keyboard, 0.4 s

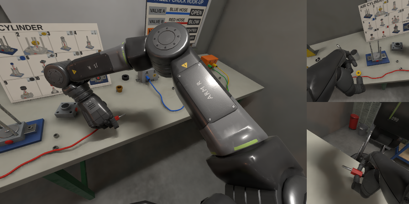R -110 392 274, 27 94 21, 61 1 -79, 4, tips 19 33 107, 18 59 108, 6 45 63, -10 41 56, -22 42 51. L -427 195 22, 23 95 21, 68 0 -74, 17, tips 17 -25 106, 17 -70 108, 7 -43 74, -10 -40 66, -22 -39 60. Base. Head -33 36. Camera 432, 7 70 71, 99 -10 0

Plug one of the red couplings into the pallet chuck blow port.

R> d12 r7 w40 i2 q13 l2 x4 thumb 0 1 -1 index 0 0 -1 ring 0 1 -1
